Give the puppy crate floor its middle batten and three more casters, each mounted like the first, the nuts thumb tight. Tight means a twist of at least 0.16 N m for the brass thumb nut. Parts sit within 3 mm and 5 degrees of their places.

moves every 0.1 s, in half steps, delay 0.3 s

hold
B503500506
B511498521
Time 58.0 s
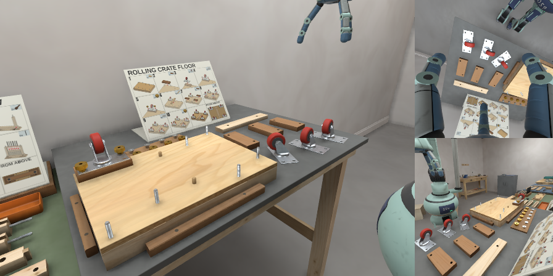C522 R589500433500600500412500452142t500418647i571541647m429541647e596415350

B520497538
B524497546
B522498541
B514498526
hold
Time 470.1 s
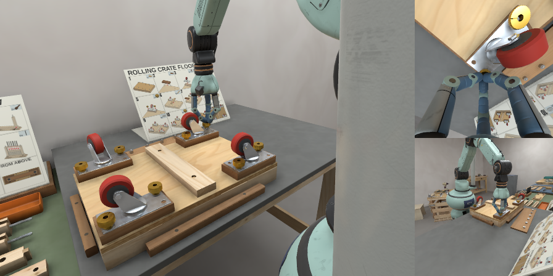C522 R496559438501600500430501571001t500489645i507502644m494503644e521447371

R496506503502622501500
R498506504500620500500m500501500
R498506504500618500500i499501500
R498506504503620499500
R501506503503620499500m501500500
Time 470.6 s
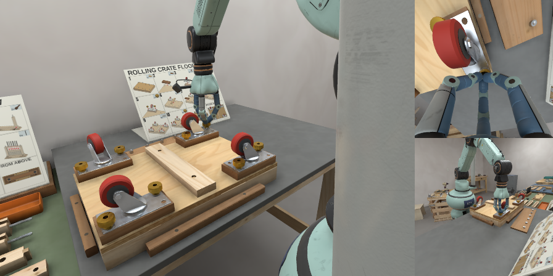C522 R496559437501600499543500590001t500488645i507502644m494503644e520448371

R501506503501620498500t500503499i498500499m502500499
R503506504501620498500m503499499
R504506502501618498500
R504506502501620498500
R504506502501622498500
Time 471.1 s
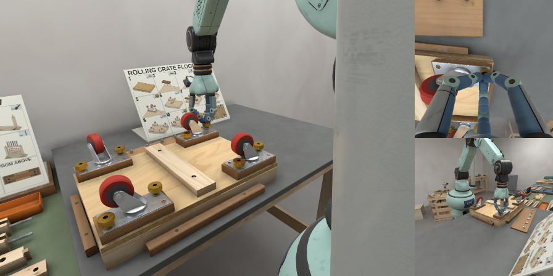C522 R495559437501600499600499500001t500489645i507503644m493503644e520448371

R504506500501612498500m502500499
R504506500500570500500m501500499
R504506497500526500500t500502499i499501500
R504506497m501500500
Rt500503499i498500499
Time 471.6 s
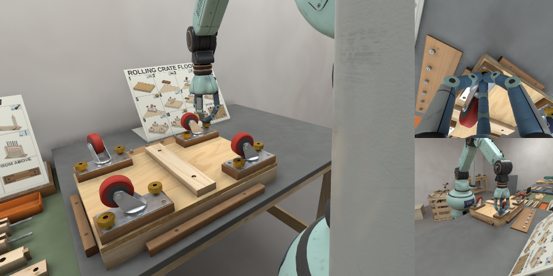C522 R495559438500600500558500418001t500489645i507503644m493503644e521447371

Rt500505498i496499498m504499498
R503498499
R503492499498494499500
R503490499498452499500t500499501i505504503m495504503
R503490499500408500500
R500494500500388500500
R500498500500382500500m498501501
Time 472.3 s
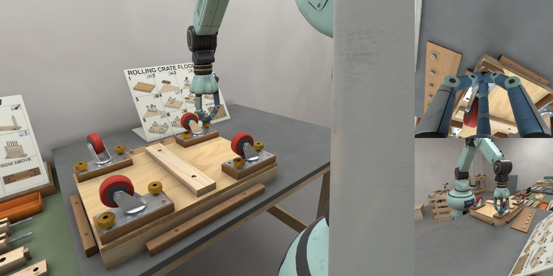C522 R496559438500600500558500418000t500490645i506503644m494503644e521447371

R500500500500382500500
R500500500500384500500
R500500500498384499500
R500500500498382499500
R500500500499382502500
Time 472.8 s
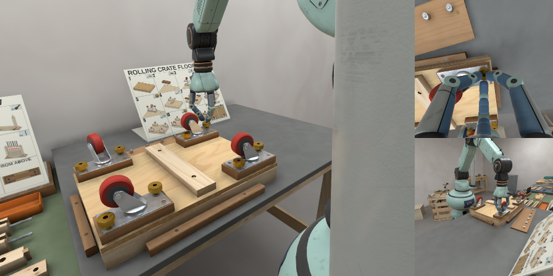C522 R496557438501600500599499517009t500487646i511506646m489506646e521446370

R500500500499382502500
R500500500500384500500
R500502500498382499500
R500500500498382499500
R500500500499382502500
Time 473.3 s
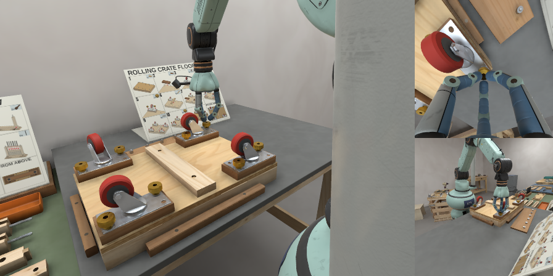C522 R496557438500600500539500592009t500487647i511506647m489506646e521446370

R500500500499384502500
R500500500500382500500
R500500500500380500500
R500500500498382499500
R500500500498382499500
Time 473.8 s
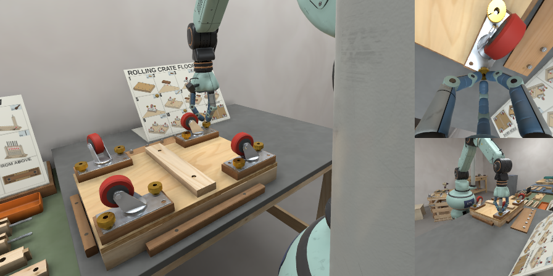C522 R496557438500600500426500567009t500487647i511506647m489506646e521446370

R500500500500382500500
R500500500500382500500
R500500500500382500500
R500502500499382502500
R500502500499382502500
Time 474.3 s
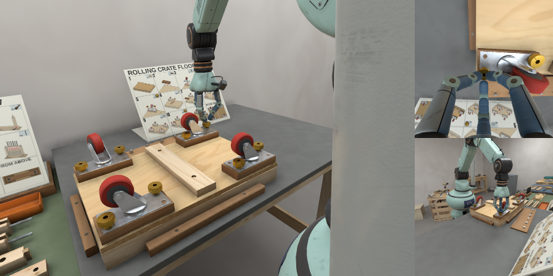C522 R496557438501600500407501462009t500487647i511506647m489506646e521446370

R500504500500382500500
R500508500500390500500
R500512500500432500500
R500514500500486500500
R501512498500546500500
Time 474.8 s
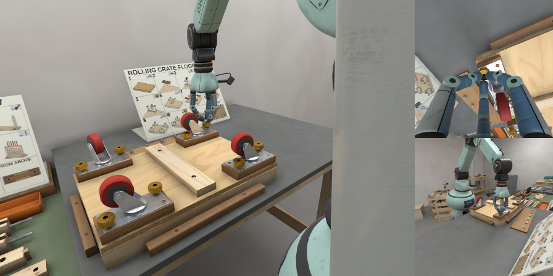C522 R496557438500600500483500402009t500487647i511506647m489506646e521447371

R500512500500594500500
R500512500501616498500i500501501
R500512500501622498500
R500512500500620500500i500502501m499500501
R500512500500620500500m499501502
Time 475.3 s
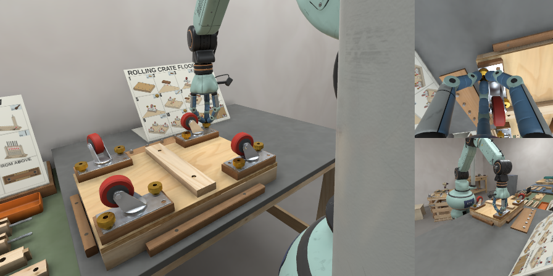C522 R496559438500600500467500406009t500487647i511505646m489506646e521447371

R502512501500620500500i500503502
R502512501500620500500
R500512500499618497500i499504502
R500512500499618497500
R500514500500620500500
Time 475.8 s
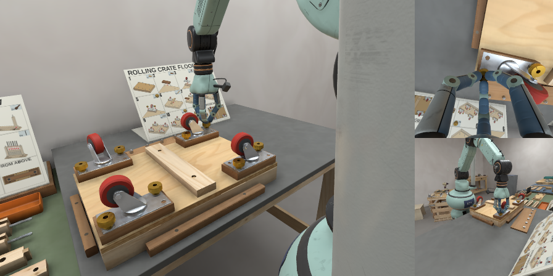C522 R496559438500600500402500478009t500487647i511505646m490506646e521447371

R502514501500622500500m498501502
R502514501500622500500i500505502
R500514500498620499500
R500514500498620499500
R502514501500620500500i500505501
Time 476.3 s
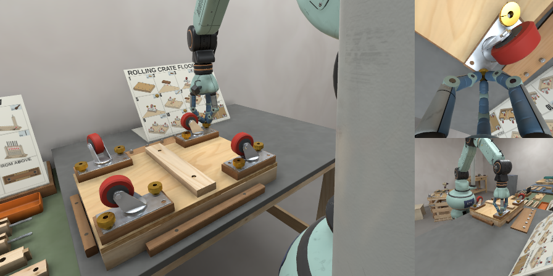C522 R496559438500600500447500585008t500487647i511505647m490506647e521447371

R502514501500620500500i501506501m498501501
R500514500498620499500
R500514500498618499500
R500514500500622500500i501506502m497501502
R500512500500622500500
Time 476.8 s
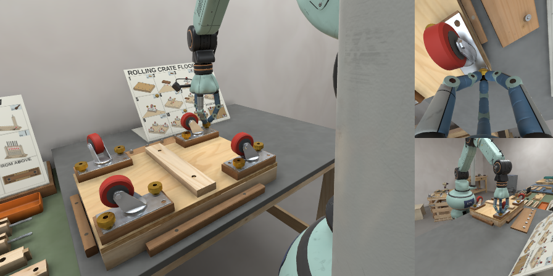C522 R496559438500600500553500585008t500487647i511505646m490506646e521447371

R500512500500620500500i501507502
R500514500500620500500
R501514498500622500500
R503514499500622500500
R501514498500612500500
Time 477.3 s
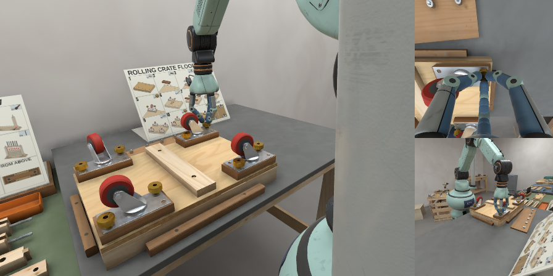C522 R496559438501600500600499501009t500487647i510506646m489507646e521447371

R500514500500570500500i502506502m496500502
R500514500498526499500
Ri502505502
hold
R501512498500502500500
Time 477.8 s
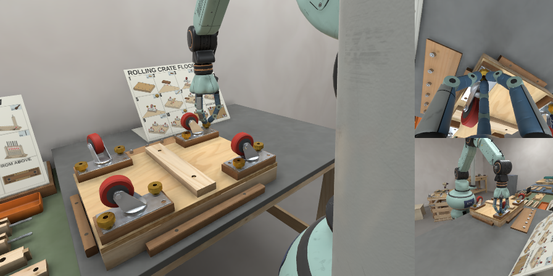C522 R496559438500600500557500417009t500487647i510507646m490507646e521448371

R501504498
R500496500500494500500i503505502
R500492500500456500500m496500502
R500492500500414500500i502500501m499500500
R500494500500396500500i499496499m502500499
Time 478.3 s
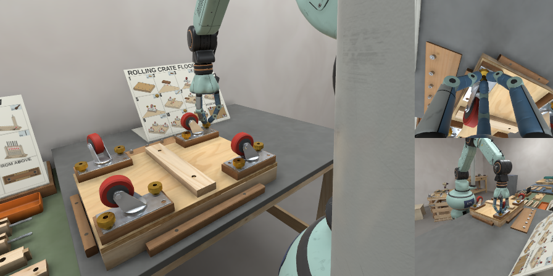C522 R496558438500600500558499418012t500487647i511510647m488506648e521447371

R500498500500392500500
R500500500498392499500m502500499
R500500500498392499500i499498499
R500502500499392502500
R500502500499392502500
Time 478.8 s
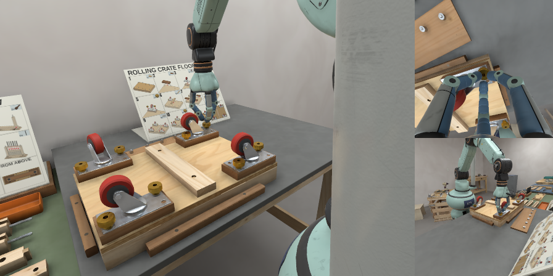C522 R496557438501600500600499498011t500487647i512508647m488507647e521447371

R500500500500392500500
R500500500500390500500
R500500500497392501500
R500500500497392501500
R500500500500392500500
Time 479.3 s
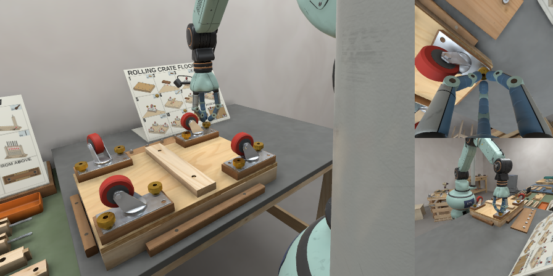C522 R496557438501600500552499585010t500487647i511506647m488506647e521446370

R500500500500390500500
R501500498500394500500
R500502500500392500500
R500500500498392499500
R500500500498390499500
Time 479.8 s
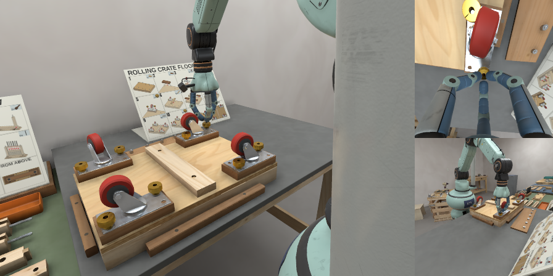C522 R496557438501600500453500588010t500487647i511506647m488506647e521446370

R500500500499392502500
R500502500499394502500
R500504500500392500500
R500508500500400500500
R500512500500438500500
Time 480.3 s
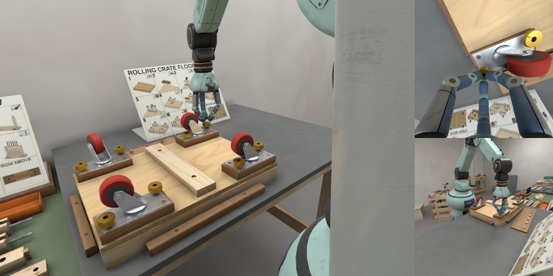C522 R496557438500600500401500515010t500487647i511506647m488506647e521446371

R500516500500486500500
R501512498501542498500
R501512498499588497500
R500512500498608499500
R502512501500614500500
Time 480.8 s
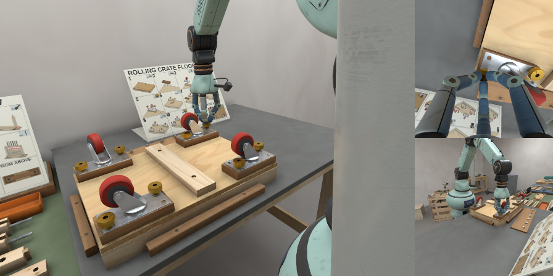C522 R496559438500600500404500470010t500487647i511506646m489506646e521447371

R502512501500612500500i499502501m500500501
R500512500500610500500
R500512500499610497500i499503501
R501512498498612499500
R501512498500614500500t500502499
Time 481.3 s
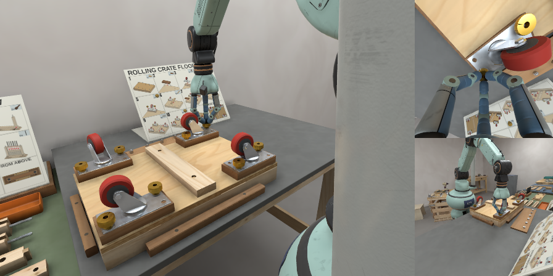C522 R496559438500600500426500567010t500486647i512505646m489506646e521447371

R503512499500614500500i499504501
R500512500500612500500t500501500
R500512500498610499500i499505502m497497502
R501512498498610499500i500506502m496497502
R501512498500612500500m495497502
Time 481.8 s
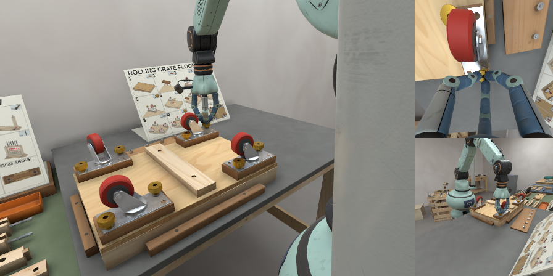C522 R496559438500600500510500599009t500487647i511504646m492509646e521447371

R501512498500614500500i501506502m493497502
R501512498500606500500t500501499i502507502
R501512498500566500500m491496502
R501512498498524499500i503507503m491496503
Ri504507503m490495503
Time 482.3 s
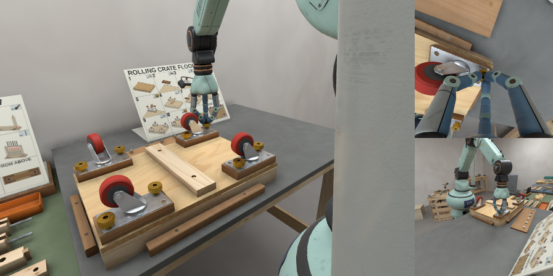C522 R496559438501600500594499534006t500487647i509505646m493508646e520447371

Ri504508503m490497503
R501510498t500495500i510511503m484500503
R502500496t500485500i519516503m476505503
R502492496t500486500i521516502m474507502
R501486498t500491500i515508501m483509501
R500482500t500498500i502497499m501505499
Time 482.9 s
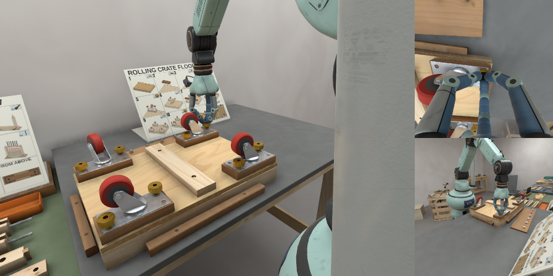C522 R496559438501600500597499525011t500485646i510508646m488505646e521447371

R500488500i496494499m509502499
Ri495494499
Rm506499499
hold
hold
